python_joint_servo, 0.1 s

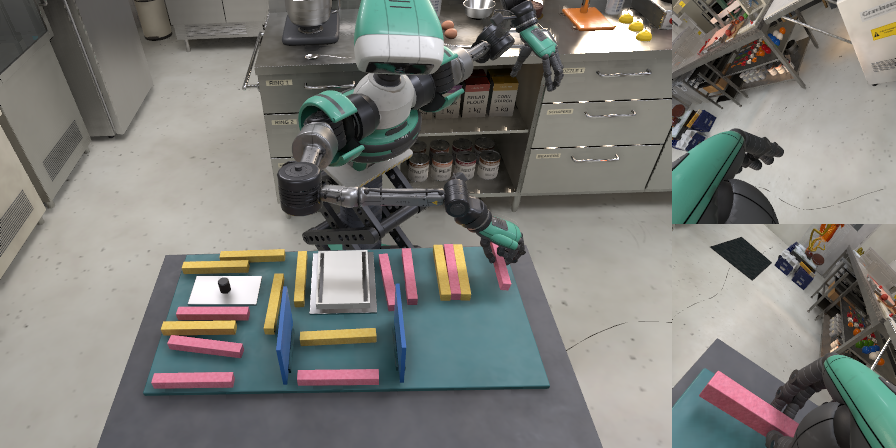R joints 117 56 -99 100 99 -49 -3, 594 -150 66, 6 5 -100, 70 71 7, 15, tips 15 32 124, 23 61 125, 6 62 125, -10 43 56, -22 42 51. L joints 124 94 -54 133 -76 103 -139, 337 312 250, 0 0 -100, -100 0 0, 96, tips 15 12 123, 21 -106 124, 4 -106 125, -13 -107 122, -28 -104 102. Torso joints 159. Base. Camera 1005 -956 933, -58 47 -66, 66 75 -5
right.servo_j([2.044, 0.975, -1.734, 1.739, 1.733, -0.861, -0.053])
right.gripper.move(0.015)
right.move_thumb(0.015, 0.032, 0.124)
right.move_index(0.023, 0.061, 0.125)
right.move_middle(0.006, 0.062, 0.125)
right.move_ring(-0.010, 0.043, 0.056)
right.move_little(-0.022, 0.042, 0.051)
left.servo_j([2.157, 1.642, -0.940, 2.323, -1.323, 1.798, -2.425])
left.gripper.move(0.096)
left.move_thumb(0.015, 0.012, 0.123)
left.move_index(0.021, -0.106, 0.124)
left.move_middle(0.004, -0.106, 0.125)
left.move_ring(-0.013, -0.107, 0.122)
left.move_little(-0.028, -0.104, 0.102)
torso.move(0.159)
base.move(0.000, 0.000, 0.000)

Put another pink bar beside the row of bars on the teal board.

right.servo_j([2.028, 0.976, -1.740, 1.739, 1.720, -0.853, -0.056])
right.gripper.move(0.000)
right.move_thumb(0.015, 0.041, 0.121)
right.move_index(0.022, 0.056, 0.123)
right.move_middle(0.006, 0.058, 0.123)
right.move_little(-0.022, 0.042, 0.050)
left.servo_j([2.156, 1.641, -0.941, 2.323, -1.324, 1.797, -2.425])
